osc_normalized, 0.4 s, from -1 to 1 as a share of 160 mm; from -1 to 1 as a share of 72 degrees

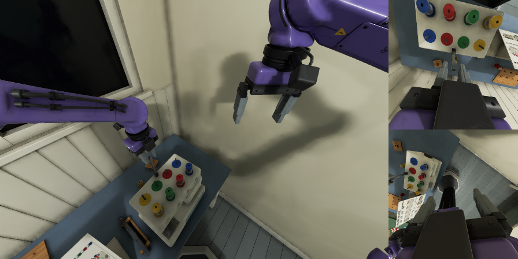R 389 -169 1321, 0 0 -100, 0 -100 0, 94. L 431 164 1100, -1 -1 -100, -81 59 0, 28. Base. Camera 133 -2 1520, 73 -2 -68, -3 -100 0

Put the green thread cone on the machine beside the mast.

[0.000, 0.000, 0.000, 0.000, 0.000, 0.000, -1.00, -0.001, 0.000, 0.243, 0.000, 0.000, 0.000, 0.41, 0.000, 0.000, 0.000]
